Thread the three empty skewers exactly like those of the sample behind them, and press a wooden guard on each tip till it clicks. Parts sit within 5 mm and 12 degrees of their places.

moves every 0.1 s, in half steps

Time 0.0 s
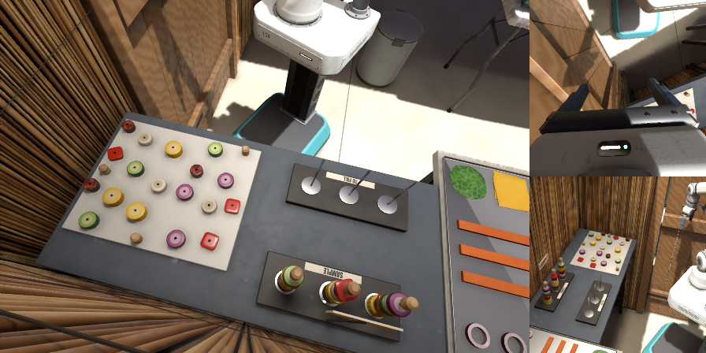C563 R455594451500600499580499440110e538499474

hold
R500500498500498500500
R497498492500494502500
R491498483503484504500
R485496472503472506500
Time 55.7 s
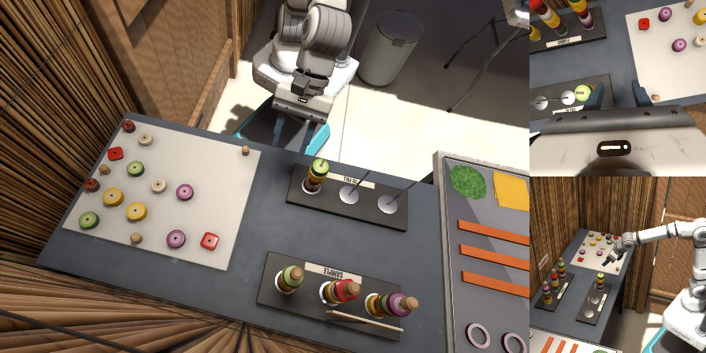C563 R516628331482585450406501535050e532551449

R385520505500518502500
R385524505500524500500
R387528505500526500500
R387532505500524502500
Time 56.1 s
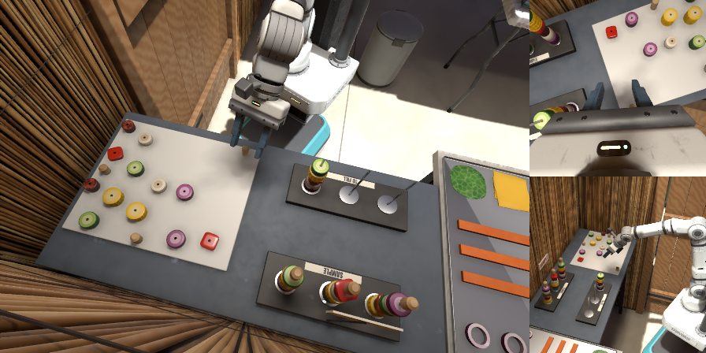C563 R492632332475585454413501549050e527553445

R387534505500522502500
R387534505500520500500
R390534506500520500500
R390534506500520502500
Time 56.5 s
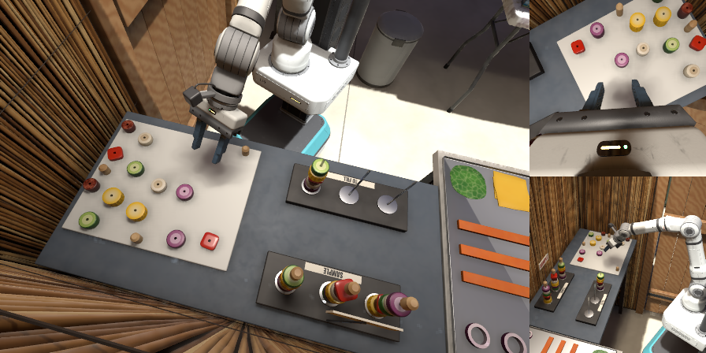C563 R472639332469585458419501559050e520556438

R389534504498520502500
R389534504498520502500
R390534506500520500500
R392532506500518500500
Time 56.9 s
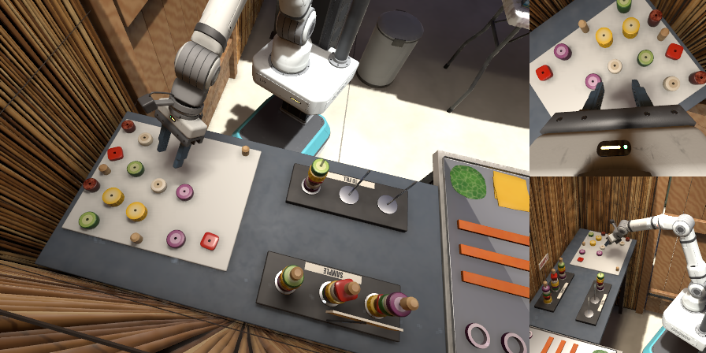C563 R447647334463585463430500571050e510560431

R397530505500518500500
R407528503500516502500
R430522504500512502500
R454514504500508502500
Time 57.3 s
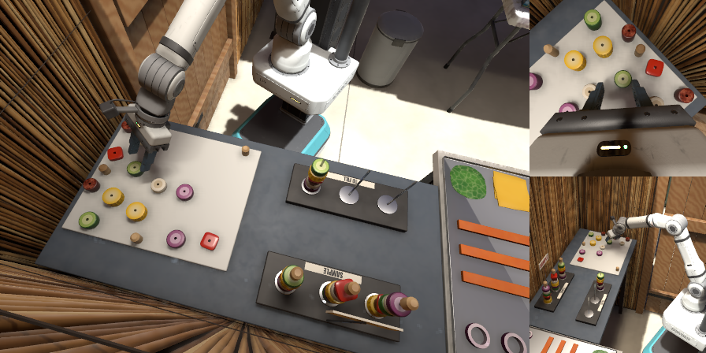C563 R430652334459585467437500578050e501567425

R478504502
R494502499500502500500
R500500500
hold
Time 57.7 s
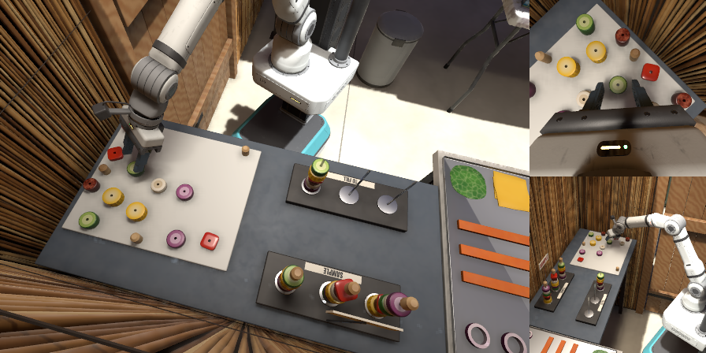C563 R426653334458585468440500580050e499568424

hold
hold
R495508495
R488520490500500500497
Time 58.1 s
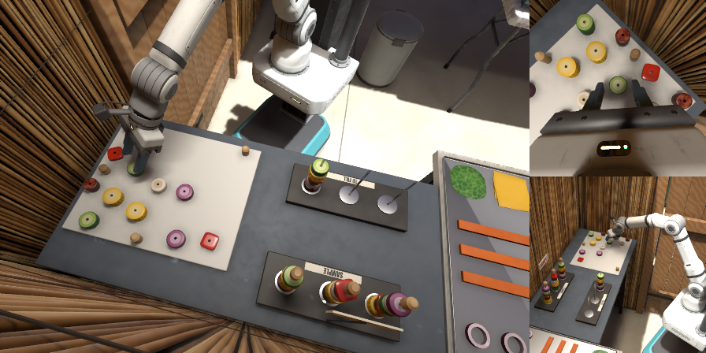C563 R425654334458585468440500580050e499568424

R486534490
R489538494
R495532497498500500497
R498522498
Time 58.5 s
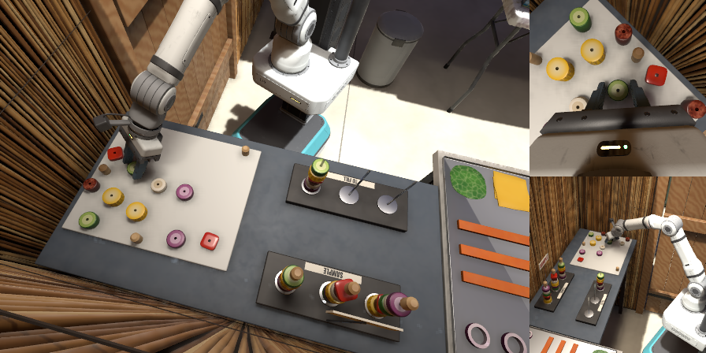C563 R423661332458585468440500580044e496571421

R500512500500500500497
hold
R502500500500500500497
hold
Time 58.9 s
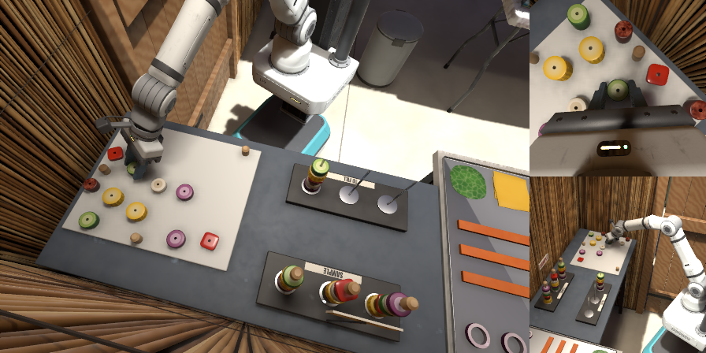C563 R423662332458585468440500580038e496572420

R500498500500500500497
hold
R500500500500500500497
R500490500
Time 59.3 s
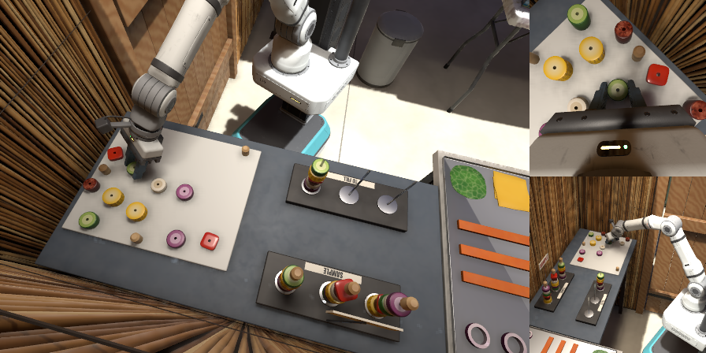C563 R423662332458585468440500580036e496572420

R500474500
R506452501
R518436501
R542432495500496500500
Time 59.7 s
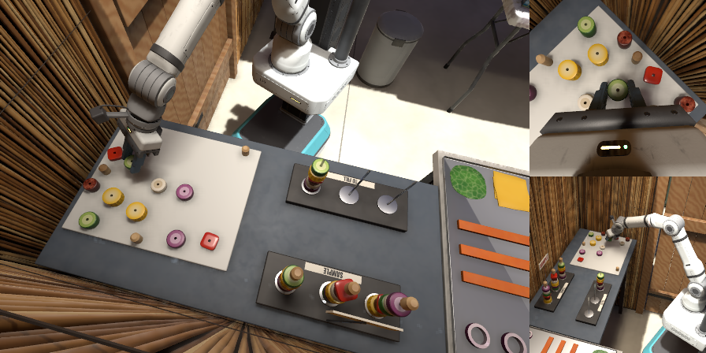C563 R425652332458585468439500580036e498569422

R569442490500490500500
R594456490500486500500
R606464488500484500500
R607466488500484500500
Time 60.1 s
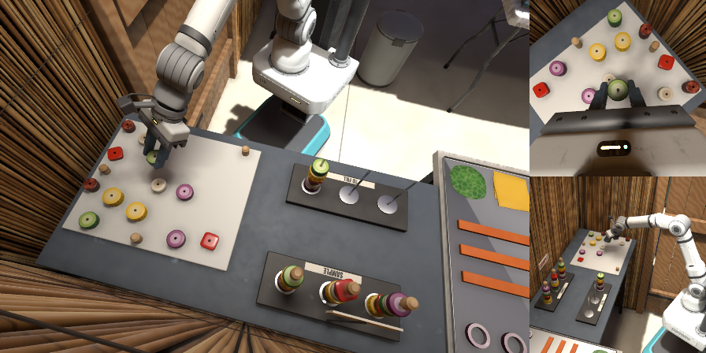C563 R444643330461585464432500573036e508563428

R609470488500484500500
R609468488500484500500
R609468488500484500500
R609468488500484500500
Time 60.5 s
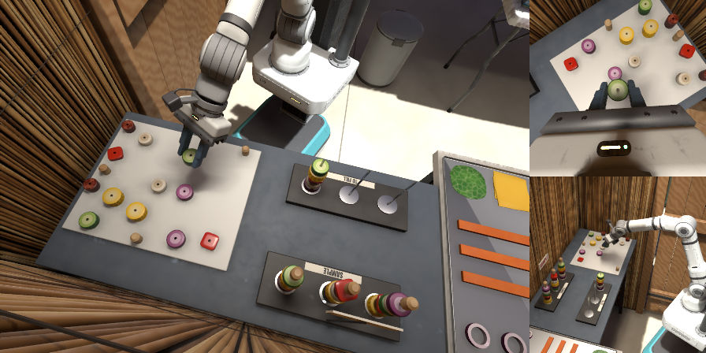C563 R466637328465584460424500565036e517558433

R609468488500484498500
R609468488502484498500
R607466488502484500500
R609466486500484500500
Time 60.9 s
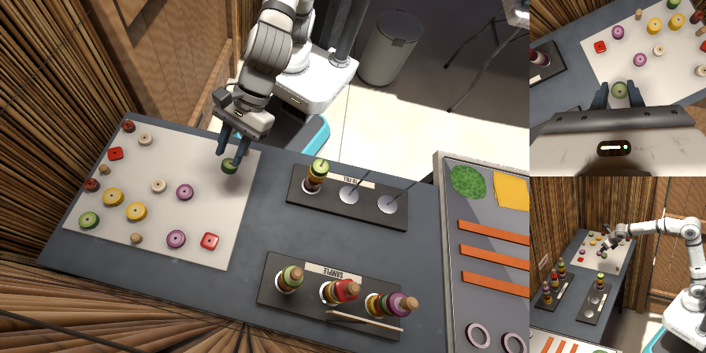C563 R489630325469585457418499557034e525555438

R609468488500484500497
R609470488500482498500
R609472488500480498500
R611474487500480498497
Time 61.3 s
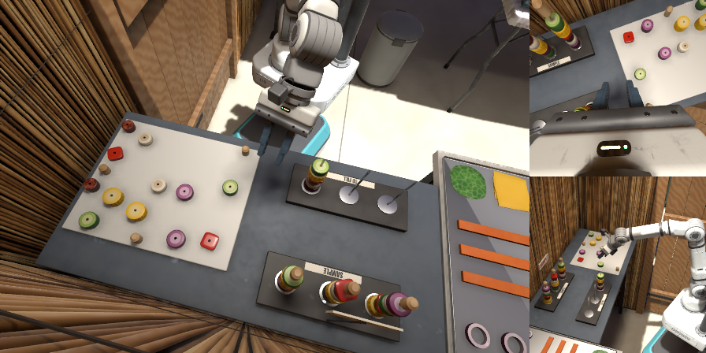C563 R508625323475585453412500547031e530554441

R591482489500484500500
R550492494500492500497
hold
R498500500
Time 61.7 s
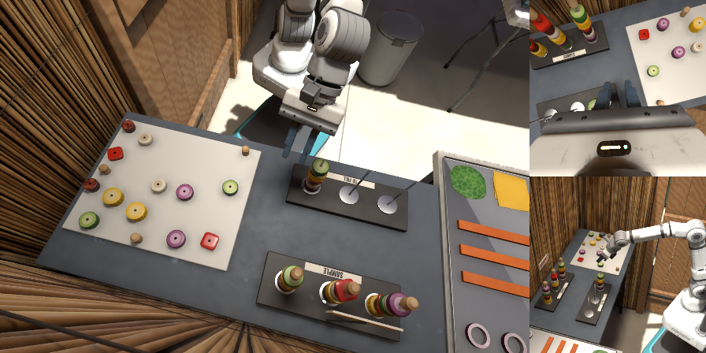C563 R520622322478585452409500541025e533553442

R498502500500500500527
R488510500500502500500
R472524501500506500500
R454542502500510500500
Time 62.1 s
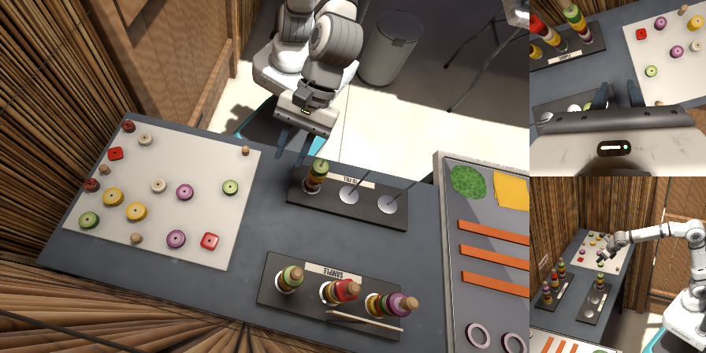C563 R517626322477585452410500543039e532554441

R442556504500512500500
R430564504500514500500
R423570503500514500500
R421570503500514500500
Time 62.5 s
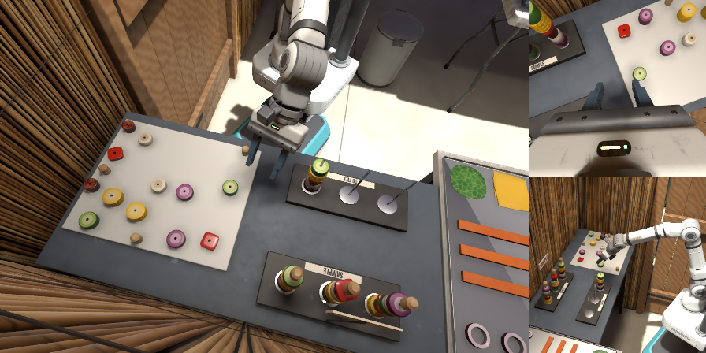C563 R502639323473585455414500552052e529555436

R426570504500516500500
R432562503500514500500
R442554504500512500500
R456540503500508500500
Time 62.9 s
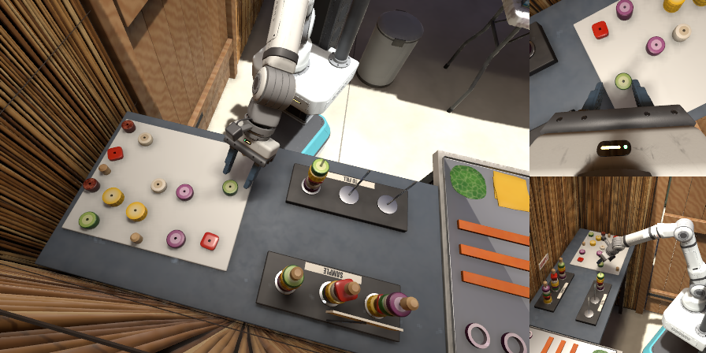C563 R490650323469585457419500559052e524558430

R472524503500506500500
R488510500
hold
R500498500
hold
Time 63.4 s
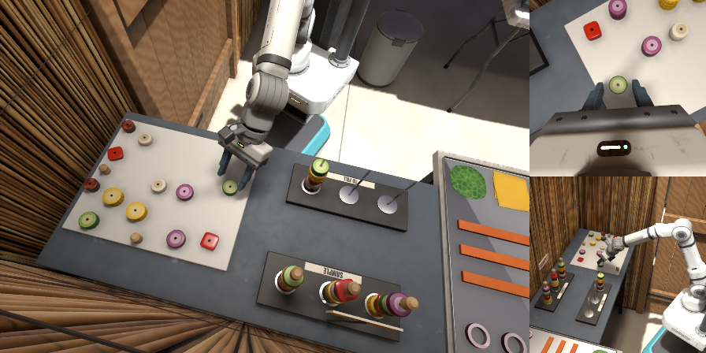C563 R487653323468585458421500561052e523559428

hold
R497506496
R492516491500500500497
R490530488
R492536489
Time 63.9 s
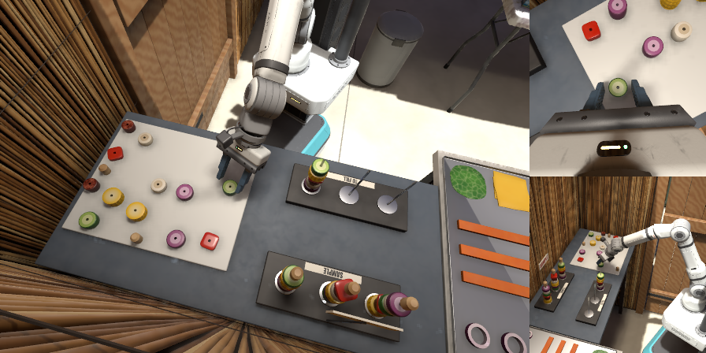C563 R485656322468585458421500561049e522561426

R497534494498500500497
R500526498
R500516500500500500497
hold
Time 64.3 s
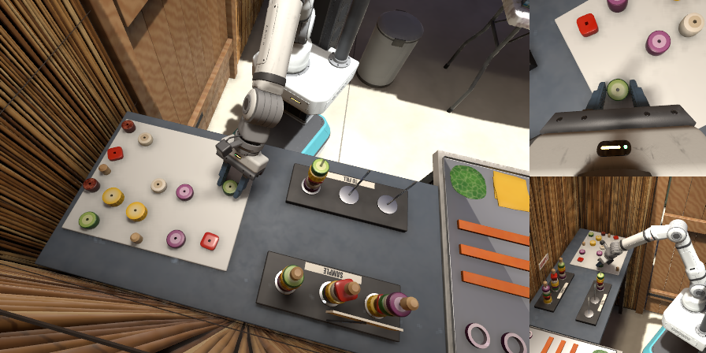C563 R485662321468585458421500561043e521563423

R500500500500500500497
hold
R500498500500500500497
hold
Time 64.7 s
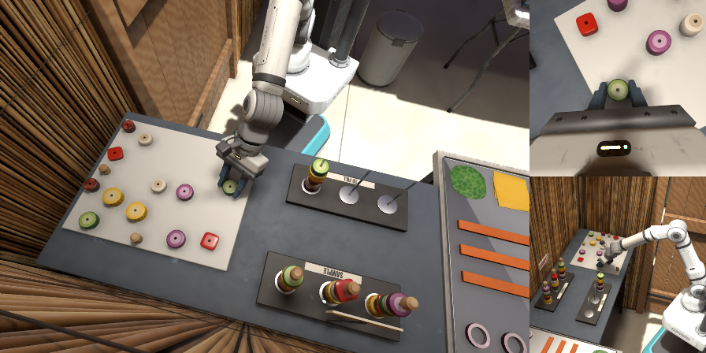C563 R485662321468585458421500561038e521563423

R500494500
R500480500500500500497
R504458501
R512432500
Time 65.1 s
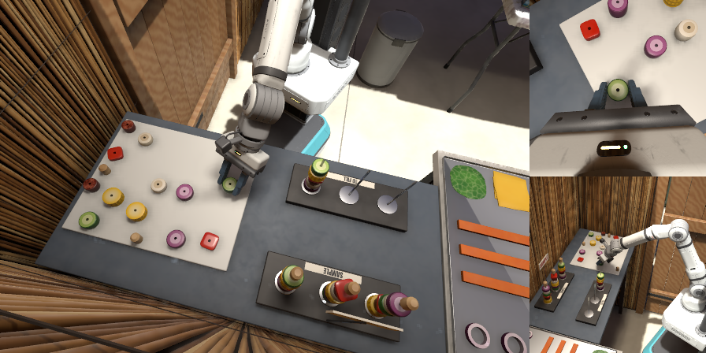C563 R485657321468585458421500561038e522562424

R528416499500498500500
R554414497500490502500
R577420497500484502500
R589426497500484500500
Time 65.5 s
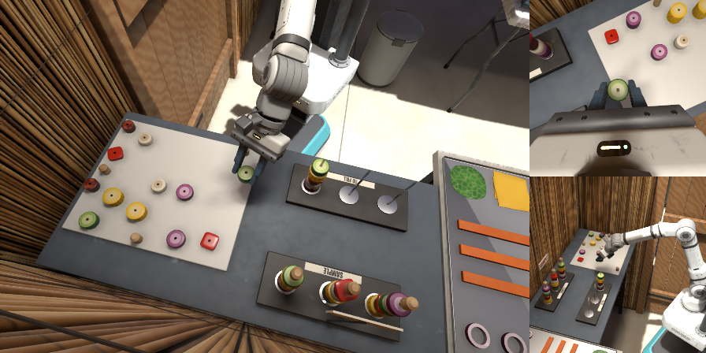C563 R497640320470585456416499555038e526557432

R588428495500484498500
R590430495500484500500
R594436494500484500500
R601442495500482500500
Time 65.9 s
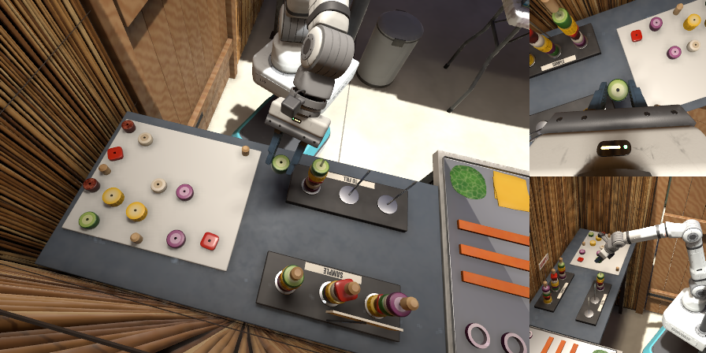C563 R516626320476585453411500545038e532555438

R605454495500482498500
R609464496500482498500
R613478495500484500500
R615492495500484500500
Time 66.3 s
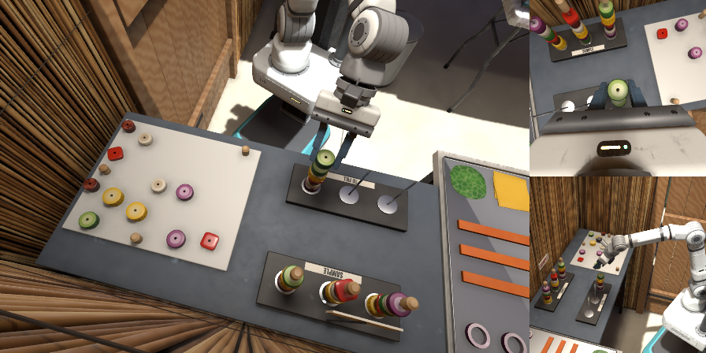C563 R538620319481585450406500534038e536554439

R613504495500486500500
R605512495500486500500
R591516497500486498500
R566518497500490498500
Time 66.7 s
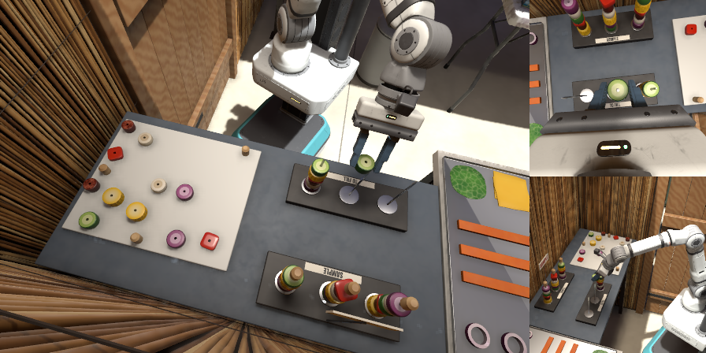C563 R558622318487585449403500525038e542555437

R540512499500494498500
R520504499
hold
hold
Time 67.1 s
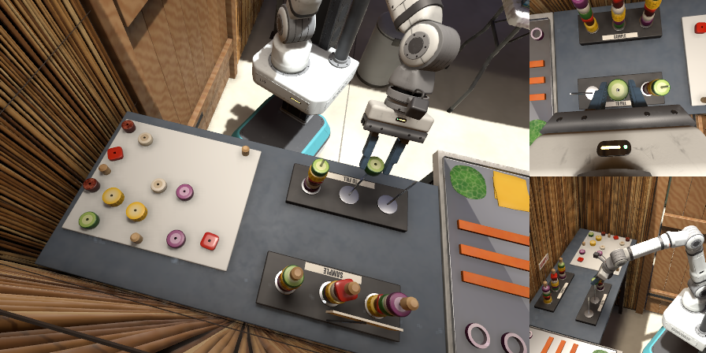C563 R562623318488585448403500524038e544556436

R498506500
R498512500
R500518500
R500524500
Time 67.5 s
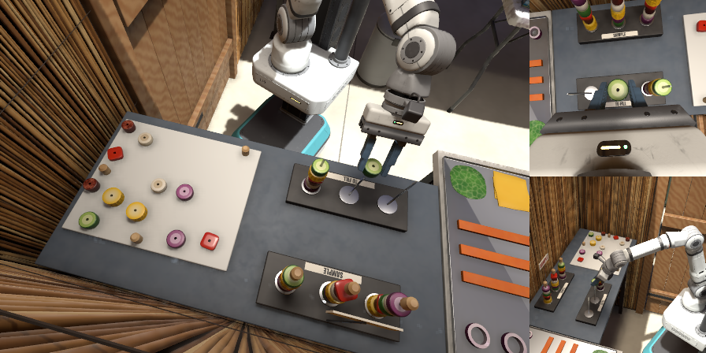C563 R562626318488585448403500524038e544556436

R500534500
R500548500
R500568500
R500584500
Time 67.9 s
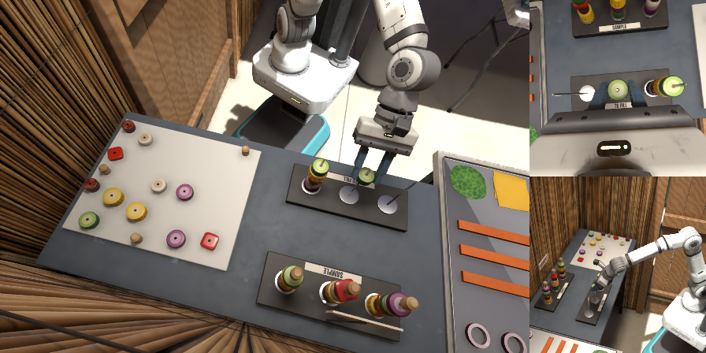C563 R562637318488585448403500524038e544557433

R500592500
R500592500
R500578502
R500564502
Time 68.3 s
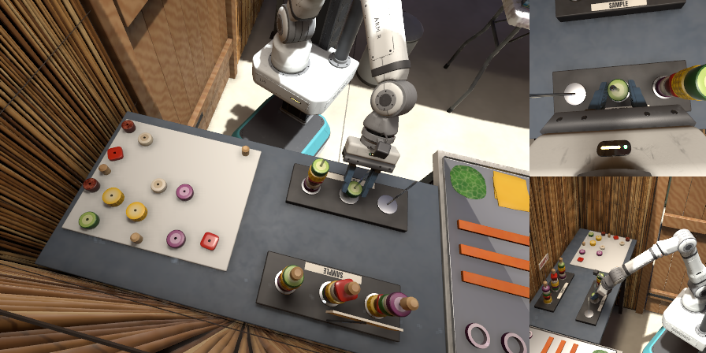C563 R562654318488585448403500524037e546560428

R500542502
R500526500500500500513
R500510500
hold
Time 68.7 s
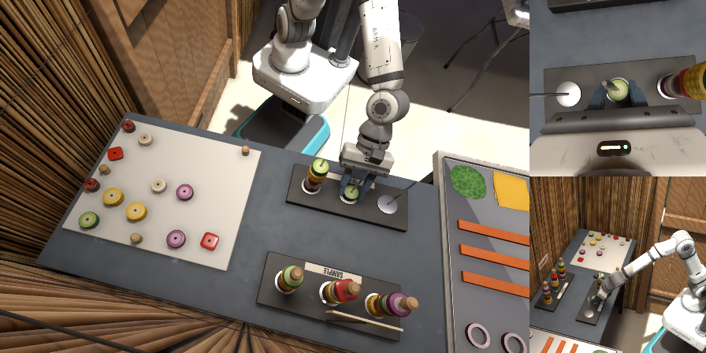C563 R562659318488585448403500524044e547561425

hold
hold
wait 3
R504490513
R507478529
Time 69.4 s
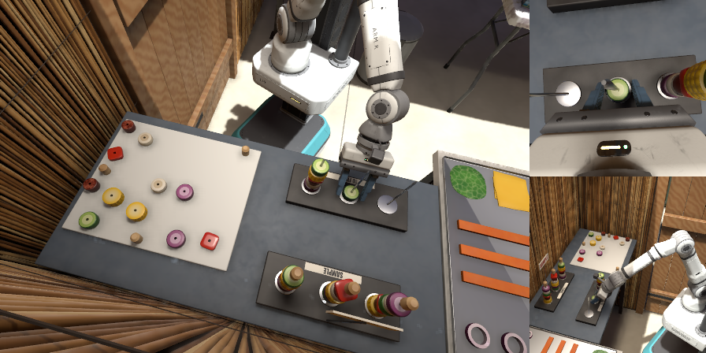C563 R562659318488585448403500524050e547561426

R513462553
R516454568500502500504
R508450570
R489452557500504500500
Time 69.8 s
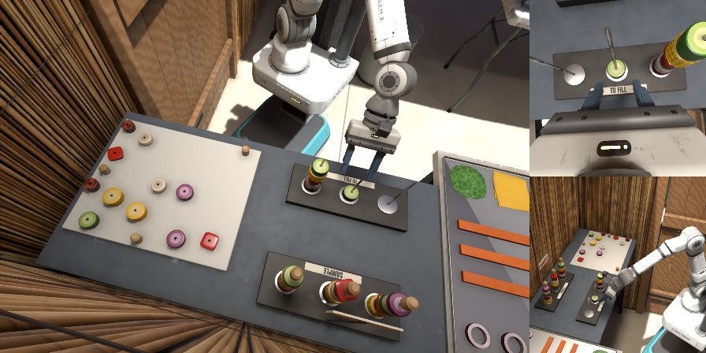C563 R564650331487585448403500525054e545555438

R457454534502506500500
R428454518502510500500
R406450510500512500500
R400448507500512502500
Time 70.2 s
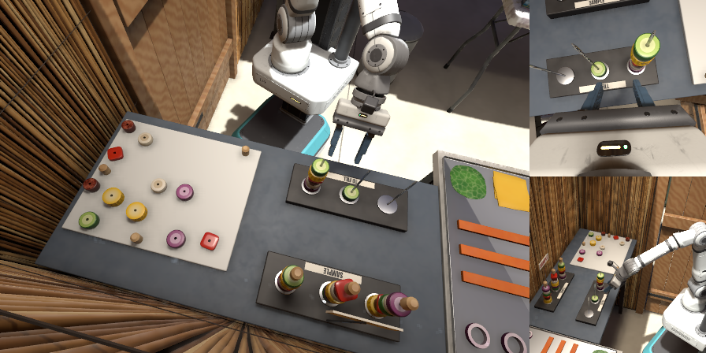C563 R552641336484585449405501530054e539552447

R397448505500512502500
R395450503500514500500
R393458502500514500500
R391468500500514500500
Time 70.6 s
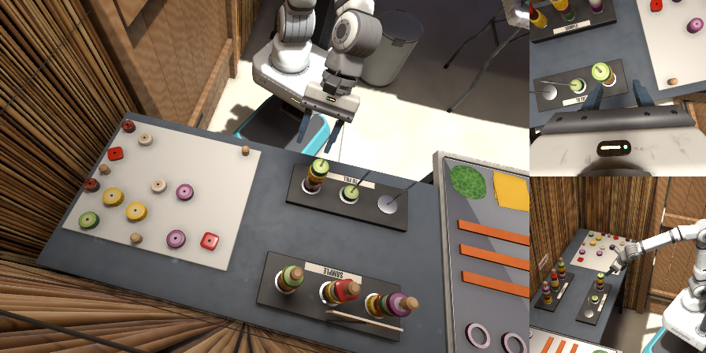C563 R531631337480585451408501539054e535550453

R387482493500514502500
R387494489500514502500
R388508484500514502500
R391520480500514500500
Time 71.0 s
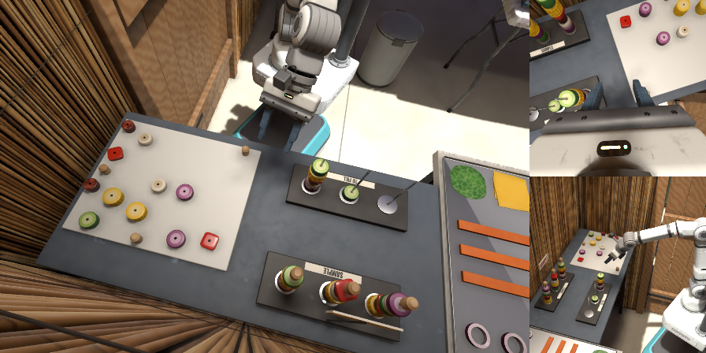C563 R511629335476585453411500546054e531551450

R394534475500514500500
R398544471500514502500
R401550468500514502500
R404552470500514500500
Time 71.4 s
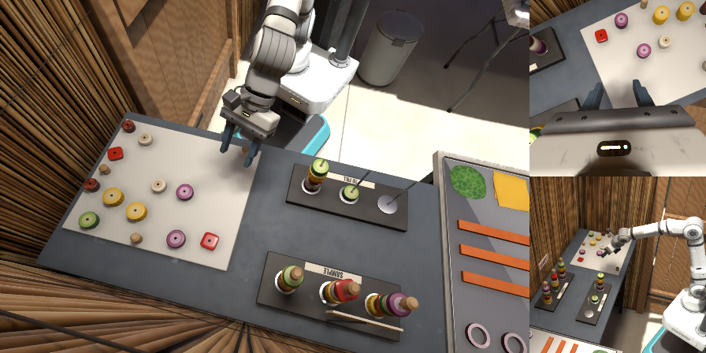C563 R487637329471585456417500555054e525555439

R404552470498512500500
R406552469498512502500
R410550471500512502500
R418546473500510500500
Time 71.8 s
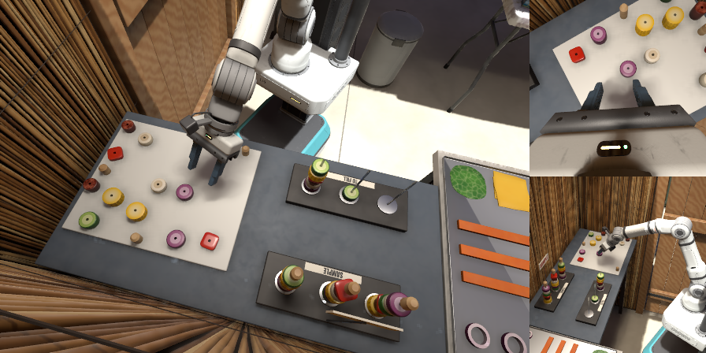C563 R470647323467585458421500562054e516561427

R438534480500508500500
R460520489
R483508495
R494502499498502500500
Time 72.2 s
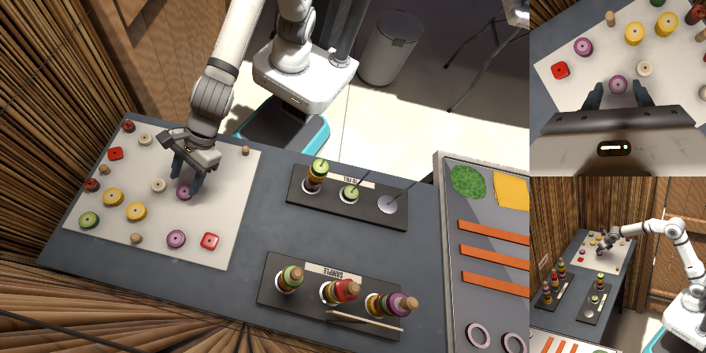C563 R459653319466585460424500565054e511565421

hold
hold
R497510494
R492520489500500500497
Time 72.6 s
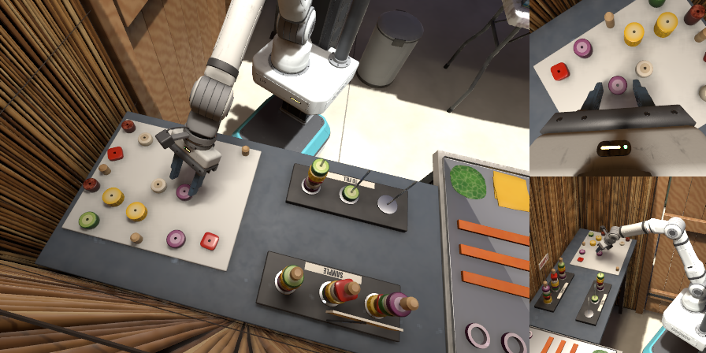C563 R458653319465585460425500566054e511566421

R490532488
R492534491
R497532494
R500522498500500500497
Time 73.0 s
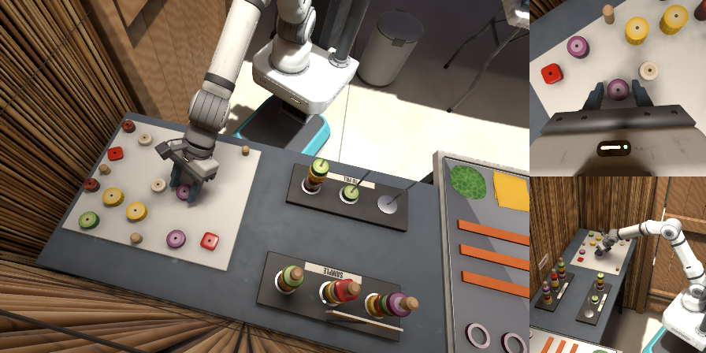C563 R457660317465585460425500566051e509568417

R500512500
R500504500500500500497
hold
R500498500500500500497
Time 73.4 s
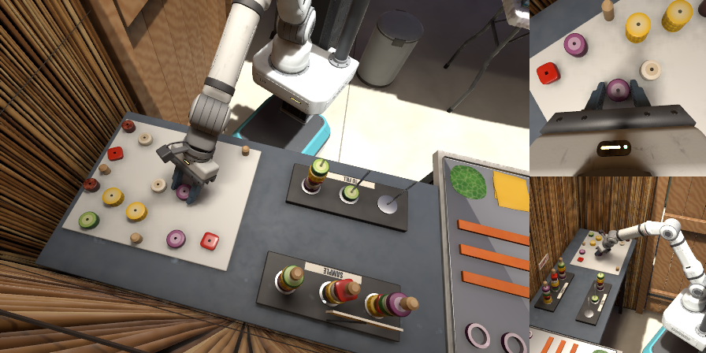C563 R457662317465585460425500566045e509569416

hold
R500498502500500500497
hold
R500496500
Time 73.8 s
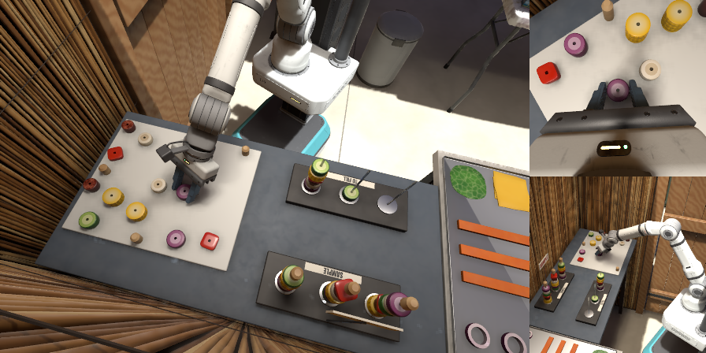C563 R457662317465585460425500566041e509569417

R500484500500500500497
R502464500
R512440502
R529426501500498500500
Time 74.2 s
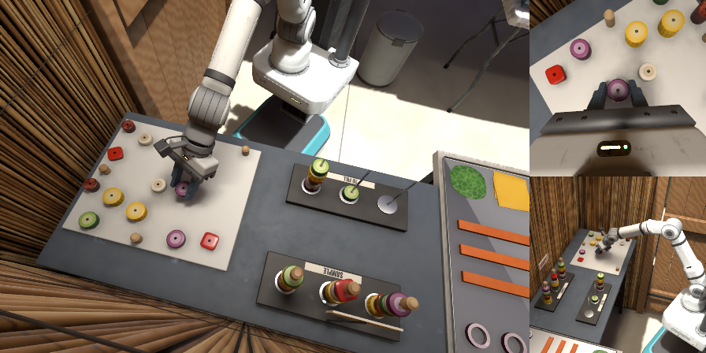C563 R457656317465585460425500566040e510567419

R559428500500492502500
R585438500500486502500
R601448499500484500500
R606452500500486498500
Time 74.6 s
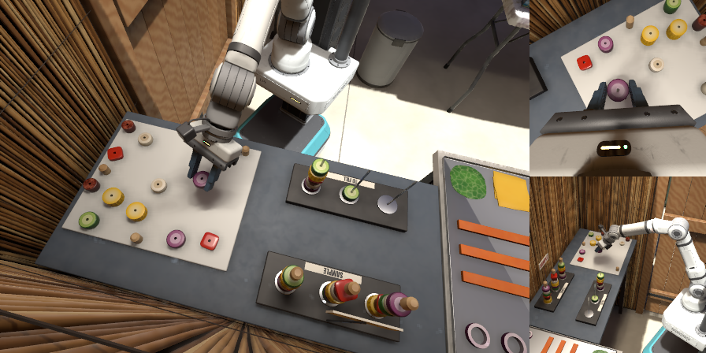C563 R470644317467585458421500561040e518561426

R608454500500486500500
R608456500502486500500
R606454500500486500500
R606454500500486498500
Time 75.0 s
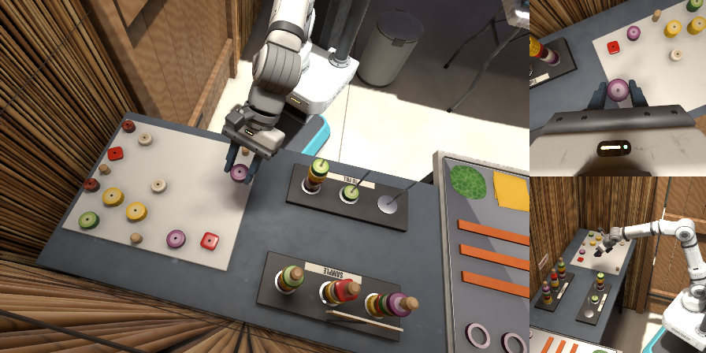C563 R494633317472585455414500552040e526557432

R608456500500484498500
R608458500500484500500
R609466500500482500500
R613470499500482500500
